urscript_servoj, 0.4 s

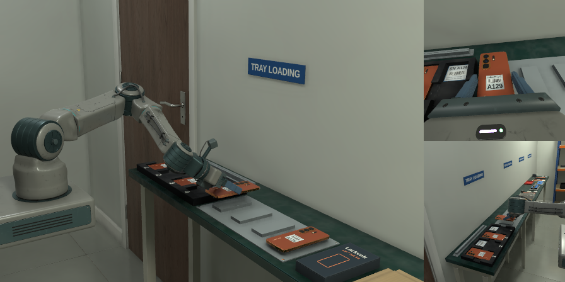R joints -27 79 -73 126 147 82 71, 592 -198 72, 83 -4 -56, -4 -100 0, 77. Torso joints 529. Base. Camera -320 -1430 618, 55 80 -25, 83 -56 0
servoj([-0.4758, 1.3820, -1.2689, 2.1959, 2.5734, 1.4385, 1.2320])
rq_move(75)
set_torso([0.529])
set_base([0.000, 0.000, 0.0000])

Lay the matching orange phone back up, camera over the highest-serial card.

servoj([-0.7564, 1.3424, -1.2350, 2.2916, 2.6574, 1.2677, 1.2859])
rq_move(94)
